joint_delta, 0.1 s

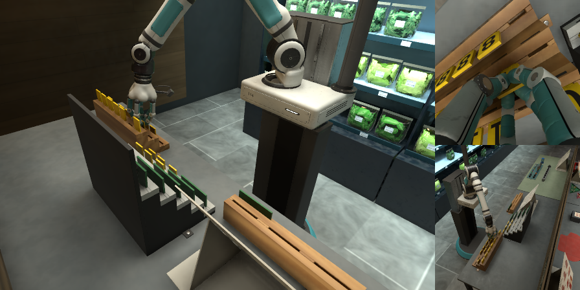R joints 38 30 111 9 33 -45, 484 -307 114, 14 0 -99, 99 0 14, 12, tips 0 -7 148, 14 -5 148, 10 14 147, -10 14 148, -13 -5 148. Torso joints 748. Base. Camera 925 573 627, -58 -61 -55, -74 68 3

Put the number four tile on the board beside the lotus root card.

R500495502500503501497t500503499i493503499m500499499r500499500l509503500 B500500500
